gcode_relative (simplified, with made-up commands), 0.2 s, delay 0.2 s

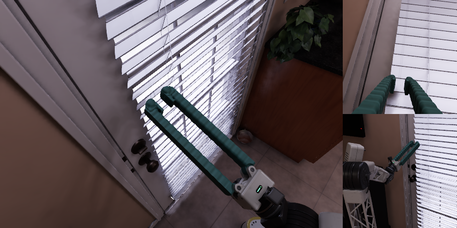R 447 620 1259, 66 67 34, 71 -71 0, 26. Camera 137 563 1630, 59 7 -80, -2 -99 -10

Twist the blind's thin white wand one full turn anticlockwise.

G91 G1 X1.8 Y1.2 Z0.0
